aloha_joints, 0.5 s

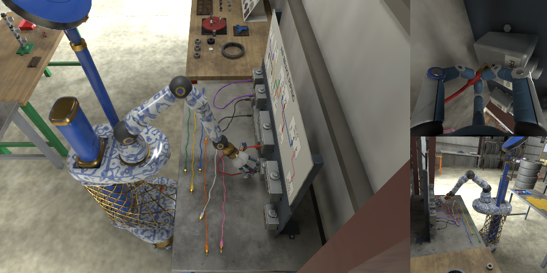R joints -24 51 -30 110 4 -19 58, 666 -64 71, 70 -26 -67, 38 -66 65, 12, tips 0 -15 132, 12 7 129, -12 7 132. Torso joints 572. Base. Camera 475 -745 1305, -4 59 -81, 100 3 -3
[-0.417, 0.884, -0.519, 1.922, 0.068, -0.338, 1.015, 0.09, 0.000, -0.015, 0.132, 0.012, 0.007, 0.129, -0.012, 0.007, 0.132, 0.572, 0.000, 0.000, 0.000]

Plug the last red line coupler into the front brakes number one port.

[-0.432, 0.896, -0.541, 1.937, 0.031, -0.401, 1.074, 0.00, 0.000, -0.010, 0.128, 0.013, 0.008, 0.131, -0.006, 0.000, 0.126, 0.572, 0.000, 0.000, 0.000]
